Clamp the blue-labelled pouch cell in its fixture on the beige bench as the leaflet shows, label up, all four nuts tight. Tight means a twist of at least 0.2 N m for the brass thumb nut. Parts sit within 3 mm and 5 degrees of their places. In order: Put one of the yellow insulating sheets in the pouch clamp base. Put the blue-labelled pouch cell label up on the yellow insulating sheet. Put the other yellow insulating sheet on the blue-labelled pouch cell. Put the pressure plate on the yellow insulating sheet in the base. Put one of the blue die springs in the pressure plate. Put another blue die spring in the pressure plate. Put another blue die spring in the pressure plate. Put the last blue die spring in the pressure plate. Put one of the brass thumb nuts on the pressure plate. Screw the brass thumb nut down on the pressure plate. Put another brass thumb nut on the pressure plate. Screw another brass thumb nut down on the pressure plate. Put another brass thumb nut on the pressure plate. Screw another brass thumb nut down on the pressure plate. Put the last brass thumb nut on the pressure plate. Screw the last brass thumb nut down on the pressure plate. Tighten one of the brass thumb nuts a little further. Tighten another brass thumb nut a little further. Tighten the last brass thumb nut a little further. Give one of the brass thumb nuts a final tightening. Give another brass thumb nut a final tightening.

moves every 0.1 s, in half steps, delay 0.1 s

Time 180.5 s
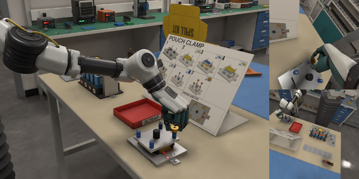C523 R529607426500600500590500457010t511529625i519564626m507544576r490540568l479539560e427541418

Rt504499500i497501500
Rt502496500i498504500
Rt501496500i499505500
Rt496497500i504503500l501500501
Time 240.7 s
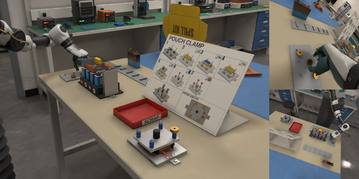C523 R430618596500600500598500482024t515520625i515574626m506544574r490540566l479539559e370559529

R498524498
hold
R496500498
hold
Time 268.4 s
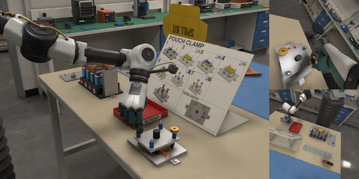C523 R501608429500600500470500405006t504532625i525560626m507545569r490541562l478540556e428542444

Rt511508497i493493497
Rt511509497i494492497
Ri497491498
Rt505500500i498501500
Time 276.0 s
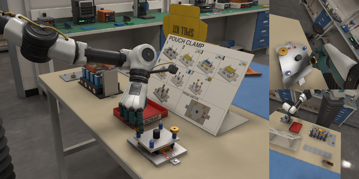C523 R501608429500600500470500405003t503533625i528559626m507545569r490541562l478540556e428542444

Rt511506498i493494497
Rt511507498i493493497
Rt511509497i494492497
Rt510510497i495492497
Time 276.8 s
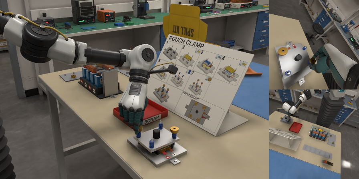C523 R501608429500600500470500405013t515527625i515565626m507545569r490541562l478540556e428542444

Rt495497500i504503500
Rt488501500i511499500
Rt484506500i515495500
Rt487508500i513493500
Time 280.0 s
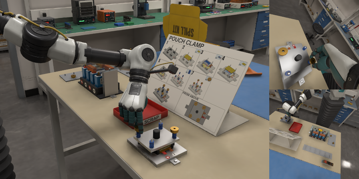C523 R501608429500600500470500405005t504532625i526560626m507545569r490541562l478540556e428542444

Rt511507498i493493497
Rt511509497i494492497
Rt510510497
hold
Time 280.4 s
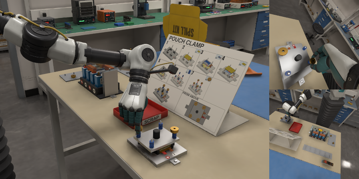C523 R501608429500600500470500405011t512528625i517563626m507545569r490541562l478540556e428542444

Rt503499500i498502500
Rt502496500i498505500
Rt500496500i499505500
Rt494498500i505503500
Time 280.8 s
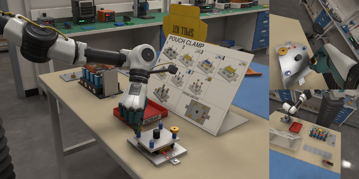C523 R501608429500600500470500405015t516526625i515566626m507545569r490541562l478540556e428542444

Rt487502500i512498500
Rt484506500i515494500
Rt489508500i512492500
Rt497509499i504492499
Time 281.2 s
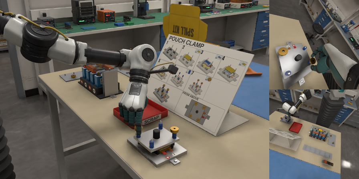C523 R501608429500600500470500405012t501528625i528565626m507545569r490541562l478540556e428542444

Rt505511499i497490498
Rt508511499i493489498
Rt509506500i495493498
Ri495494498
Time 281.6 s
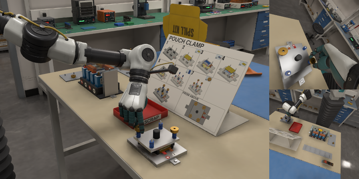C523 R501608429500600500470500405001t501535625i529558626m507545569r490541562l478540556e428542444

Rt510505499i495494497
Rt510505498i494494497
Rt511506498i494494497
Rt511507498i493493497
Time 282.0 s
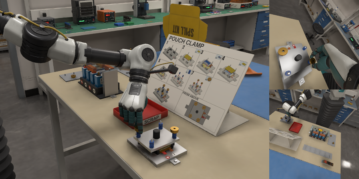C523 R501608429500600500470500405007t505531625i525561626m507545569r490541562l478540556e428542444

Rt511508498i494492498
Rt510510497i495491497
Rt509511497
Rt504500500i498501500
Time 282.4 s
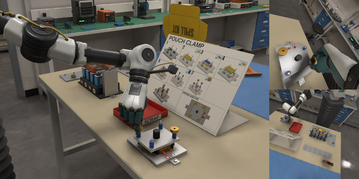C523 R501608429500600500470500405011t513528625i516563626m507545569r490541562l478540556e428542444

Rt502497500i499504500
Rt501496500i499505500
Rt497497500i503503500
Rt490500500i510500500
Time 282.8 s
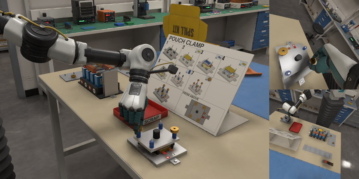C523 R501608429500600500470500405016t516525625i515567626m507545569r490541562l478540556e428542445

Rt484505500i514495500
Rt485508500i513493500
Rt493509499i506492499
Rt502510499i499491498
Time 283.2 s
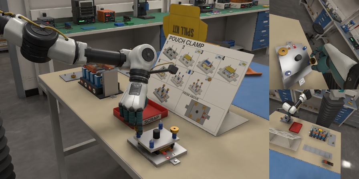C523 R501608429500600500470500405010t499529625i530563626m507545569r490541562l478540556e428542444

Rt508511499i495490498
Rt510506500i495492498
Ri495493498
Rt509505500i495494498
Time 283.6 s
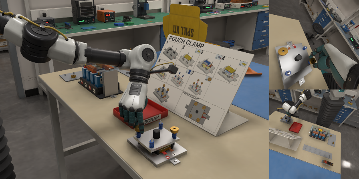C523 R501608429500600500470500405002t502535625i529558626m507545569r490541562l478540556e428542444

Rt509505499i494494498
Rt511506498i494494497
Rt511507498i493494497
Rt512508498i494493497
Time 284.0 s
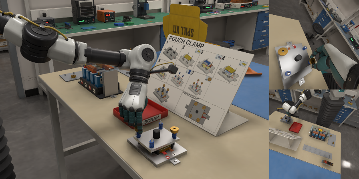C523 R501608429500600500470500405007t506531625i523561626m507545569r490541562l478540556e428542444

Rt511509497i495492497
Ri497491497
Rt505500499i497501500
Rt503498500i498503500
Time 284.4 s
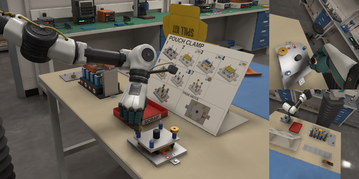C523 R501608429500600500470500405011t514528625i516564626m507545569r490541562l478540556e428542444

Rt503496500i499505500
Rt499497500i500504500
Rt493499500i507501500
Rt486503500i513497500
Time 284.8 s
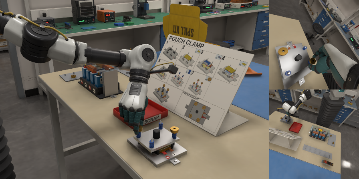C523 R501608429500600500470500405017t516525625i515568626m507545569r490541562l478540556e428542445

Rt484507500i515493500
Rt489508500i509492500
Rt498509499i502491499
Rt506511499i496490498
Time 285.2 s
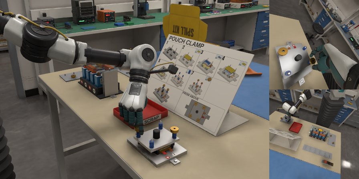C523 R501608429500600500470500405007t499531625i531561626m507545569r490541562l478540556e428542444

Rt509511499i494490497
Rt509506500i495493498
Rt509505500i495494498
R492496501t510505499i495494497
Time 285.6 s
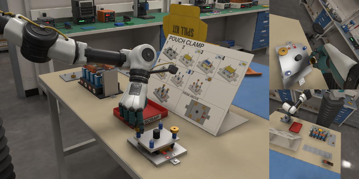C523 R501608429500600500470500405002t502534625i528558626m507545569r490541562l478540556e428542444

Rt511505498i494494497
Rt511506498i493494497
Rt511507498i493493497
Rt511509497i494492497
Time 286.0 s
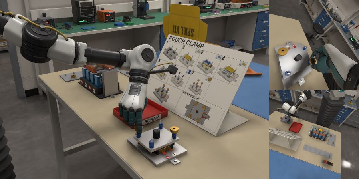C523 R501608429500600500470500405008t507530625i522562626m507545569r490541562l478540556e428542444

Rt510510497i496491497
Ri498491498
Rt504499500i498502500
Rt502496500i498505500
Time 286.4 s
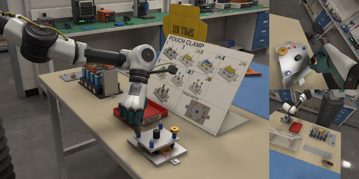C523 R501608429500600500470500405011t515528625i516564626m507545569r490541562l478540556e428542444

Rt501496500
Rt495497500i504503500
Rt488501500i511499500
Rt484506500i515494500
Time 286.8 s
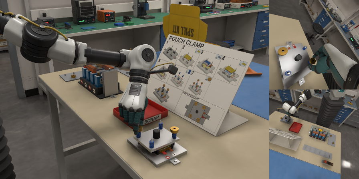C523 R501608429500600500470500405017t513524625i517568626m507545569r490541562l478540556e428542444

Rt487508500i513493500
R494494500t495509499i505492499
Rt503510499i497491498
Rt508511499i494489498
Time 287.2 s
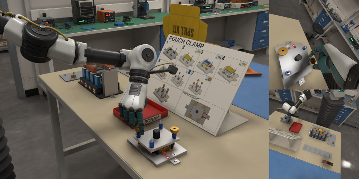C523 R501608429500600500470500405005t499533625i531560626m507545569r490541562l478540556e428542445

Rt509506500i495492498
Rt509505500i495493498
Rt510505500i495494498
Rt510505499i494494498
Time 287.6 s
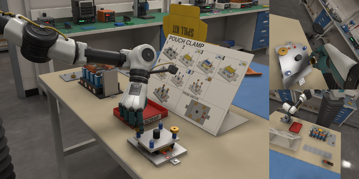C523 R501608429500600500470500405003t502534625i528558626m507545569r490541562l478540556e428542445

Rt511506498i494494497
Rt511507498i493493497
Rt511508498i494493497
Rt510509497i494492497
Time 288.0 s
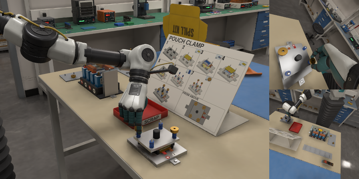C523 R501608429500600500470500405009t508529625i521562626m507545569r490541562l478540556e428543445

Rt509511497
Rt505500499i498501500
Rt503497500i499504500
Rt502496500i499505500
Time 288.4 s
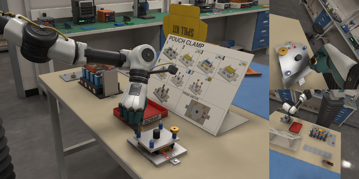C523 R501608429500600500470500405011t515528625i515564626m507545569r490541562l478540556e428543445

Rt498497500i502503500
Rt491499500i508501500
Rt485504500i514496500
Rt484508500i514493500
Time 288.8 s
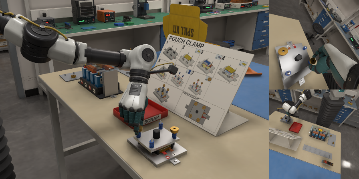C523 R501608429500600500470500405017t513524625i518568626m507545569r490541562l478540556e428543445

Rt491509500i508492500
Rt500510500i500491499
Rt507511499i495490498
Rt509510499i494490497
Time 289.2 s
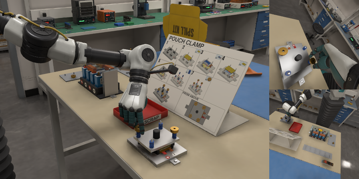C523 R501608429500600500470500405003t500534625i530558626m507545569r490541562l478540556e428542445

Rt509506500i495493498
Rt509505499
Rt510505499i495494497
Rt511505498i494494497
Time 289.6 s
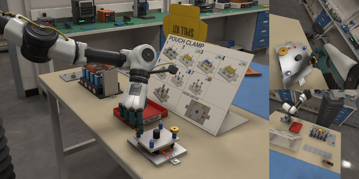C523 R501608429500600500470500405004t503533625i527559626m507545569r490541562l478540556e428543445

Rt511506498i493494497
Rt511507498i493493497
Rt511509497i494492497
Rt510510497
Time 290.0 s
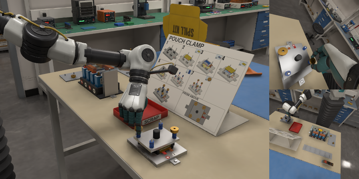C523 R501608429500600500470500405009t508529625i520563626m507545569r490541562l478540556e428543445

Rt508511497
Rt504499500i499502500
Rt503496500i499505500
Rt501496500
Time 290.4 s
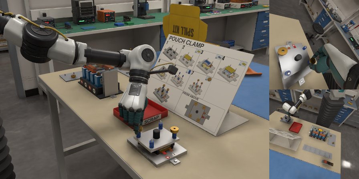C523 R501608429500600500470500405013t515527625i516565626m507545569r490541562l478540556e428543445

Rt494498500i505502500
Rt487502500i512498500
Rt484506500i515494500
Rt488508500i511492500
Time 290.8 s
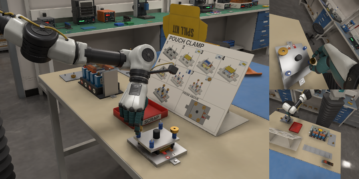C523 R501608429500600500470500405015t507525625i524567626m507545569r490541562l478540556e428542445

Rt496509499i503492499
Rt504511499i496490498
Rt509511499i494490497
Rt509506500i495493498
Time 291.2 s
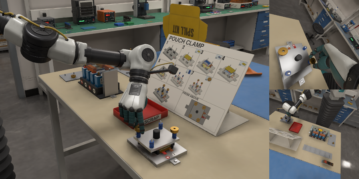C523 R501608429500600500470500405002t500535625i530558625m507545569r490541562l478540556e428542445

Rt509505500
Rt510505499i495494498
Rt510505499i494494498
Rt511506498i493494497
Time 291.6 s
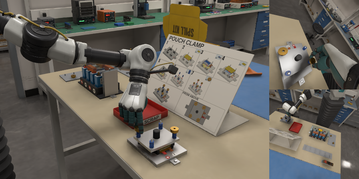C523 R501608429500600500470500405004t503533625i527559626m507545569r490541562l478540556e428542445

Rt511507498i493493497
Rt512508497i494493497
Ri495492497
Rt509511497
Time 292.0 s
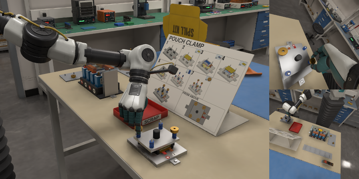C523 R501608429500600500470500405010t511529625i518563626m507545569r490541562l478540556e428543445

Rt504500500i498501500
Rt503497500i499504500
Rt502496500i499505500
Rt497497500i503503500
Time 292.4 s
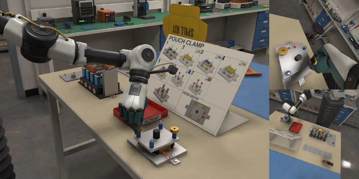C523 R501608429500600500470500405014t516526625i515566626m507545569r490541562l478540556e428543445

Rt489500500i509500500
Rt484505500i514495500
Rt485508500i513493500
Rt493509500i507492500
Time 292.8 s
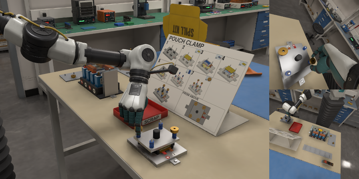C523 R501608429500600500470500405013t503527625i526565626m507545569r490541562l478540556e428542445

Rt502510500i499491499
Rt508511499i495489498
Rt510507500i495492498
Ri495493498
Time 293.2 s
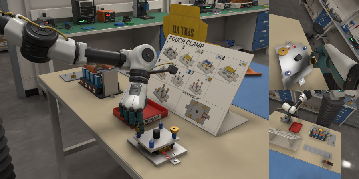C523 R501608429500600500470500405001t501535625i529558626m507545569r490541562l478540556e428543445

Rt509505499
Rt510505499i494494497
Rt511506498i494494497
Rt511507498i493494497
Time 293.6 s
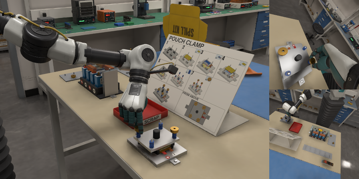C523 R501608429500600500470500405005t504532625i526560626m507545569r490541562l478540556e428543445

Rt511508497i493493497
Rt511509497i494492497
Rt510510497
Rt505500500i497501500
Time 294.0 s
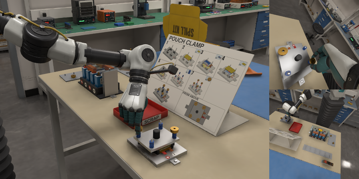C523 R501608429500600500470500405011t512528625i517563626m507545569r490541562l478540556e428543445

Rt503498500i498503500
R494494500t502496500i499505500
Rt499497500i501504500
Rt493499500i507502500
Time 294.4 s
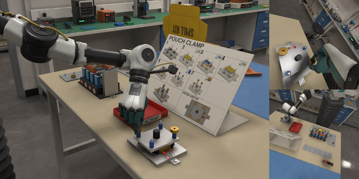C523 R501608429500600500470500405016t516525625i515567626m507545569r490541562l478540556e428543445

Rt486503500i513497500
Rt484507500i514493500
Rt490508499i510492499
Rt499509499i502491499
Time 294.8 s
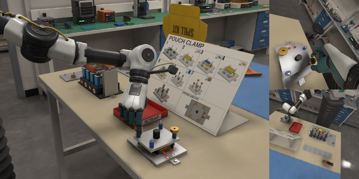C523 R501608429500600500470500405011t500528625i529564626m507545569r490541562l478540556e428543445

Rt506511499i496490498
Rt508510499i494490497
Rt509506500i495493498
Ri495494498
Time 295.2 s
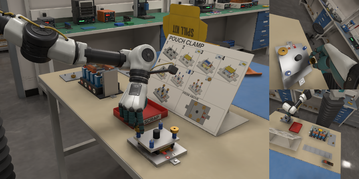C523 R501608429500600500470500405001t501535625i529558626m507545569r490541562l478540556e428543445

Rt510505500i495494498
Rt510506498i494494497
Rt511506498i493494497
Rt511507497i493493497
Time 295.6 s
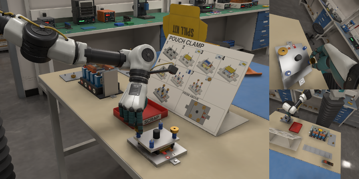C523 R501608429500600500470500405006t505532625i525561626m507545569r490541562l478540556e428543445

Rt511508497i494492497
Rt510510497i496491497
hold
Rt504499500i498502500
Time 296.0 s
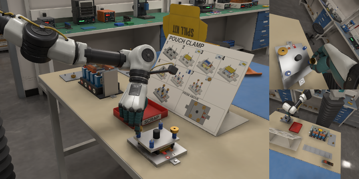C523 R501608429500600500470500405011t513528625i516563626m507545569r490541562l478540556e428543445

Rt503496500i499505500
Rt502496500i499505500
Rt496498500i504503500
Rt488501500i510499500
